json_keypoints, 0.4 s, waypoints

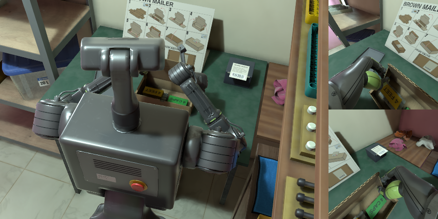R 524 -98 965, 46 32 -83, 37 -92 -15, 1, tips 21 40 123, 24 62 128, 5 50 125, -10 42 56, -22 42 51. L 541 114 965, 40 -39 -83, -52 -84 14, 2, tips 21 -38 124, 25 -60 128, 8 -52 126, -10 -41 57, -21 -41 52. Base. Camera -447 -188 1889, 65 14 -75, 23 -97 2
{"right": {"points": [468.4, -136.0, 1064.4, 520.0, -88.3, 966.6, 527.7, -107.6, 963.5], "thumb": [20.9, 40.4, 123.4], "index": [24.2, 62.4, 128.5], "middle": [4.9, 50.4, 125.2], "ring": [-10.4, 42.0, 56.0], "little": [-21.9, 41.5, 50.7]}, "left": {"points": [493.2, 160.4, 1064.6, 535.0, 104.4, 966.5, 546.8, 123.3, 963.3], "thumb": [21.1, -38.4, 123.8], "index": [24.5, -60.0, 127.8], "middle": [8.3, -51.7, 125.8], "ring": [-10.1, -41.0, 57.0], "little": [-21.5, -40.6, 51.9]}, "base": [0.0, 0.0, 0.000]}

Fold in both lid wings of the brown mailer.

{"right": {"points": [416.0, -141.5, 1000.3, 493.6, -91.2, 923.1, 501.0, -109.7, 921.1], "thumb": [17.2, 57.9, 116.1], "index": [20.7, 41.0, 121.6], "middle": [5.0, 40.9, 120.0], "ring": [-10.6, 42.2, 55.9], "little": [-21.1, 40.7, 51.2]}, "left": {"points": [441.5, 173.3, 999.3, 509.2, 110.8, 921.8, 519.6, 127.8, 919.8], "thumb": [17.6, -57.4, 116.0], "index": [20.8, -40.4, 120.5], "middle": [5.3, -39.8, 119.6], "ring": [-9.9, -43.3, 55.6], "little": [-21.6, -42.0, 50.6]}, "base": [-0.1, 0.1, 0.000]}
